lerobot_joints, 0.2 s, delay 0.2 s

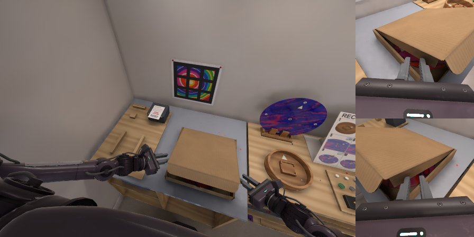R joints 12 73 -67 109 7 5 47, 421 -186 926, 59 63 -51, 73 -68 0, 19. L joints 7 70 -62 111 7 0 45, 415 171 924, 60 -60 -52, -71 -71 -1, 20. Torso joints 872. Base. Head 17 49. Camera 128 23 1581, 63 20 -75, 30 -95 0
{"right_j1.pos": 11.9, "right_j2.pos": 72.5, "right_j3.pos": -66.9, "right_j4.pos": 109.2, "right_j5.pos": 7.2, "right_j6.pos": 5.2, "right_j7.pos": 46.9, "right_grip.pos": 18, "left_j1.pos": 6.7, "left_j2.pos": 70.3, "left_j3.pos": -62.4, "left_j4.pos": 111.3, "left_j5.pos": 7.5, "left_j6.pos": 0.5, "left_j7.pos": 45.0, "left_grip.pos": 18, "t1.pos": 872.5, "forward.pos": 0.0, "left.pos": 0.0, "turn_left.pos": 0.0, "pan.pos": 17.3, "tilt.pos": 48.8}

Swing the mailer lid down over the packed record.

{"right_j1.pos": 11.3, "right_j2.pos": 69.2, "right_j3.pos": -68.0, "right_j4.pos": 103.9, "right_j5.pos": 5.6, "right_j6.pos": 6.1, "right_j7.pos": 44.6, "right_grip.pos": 18, "left_j1.pos": 6.1, "left_j2.pos": 67.4, "left_j3.pos": -63.5, "left_j4.pos": 106.2, "left_j5.pos": 5.8, "left_j6.pos": 1.9, "left_j7.pos": 43.5, "left_grip.pos": 18, "t1.pos": 872.5, "forward.pos": 0.0, "left.pos": 0.0, "turn_left.pos": 0.0, "pan.pos": 17.3, "tilt.pos": 48.8}
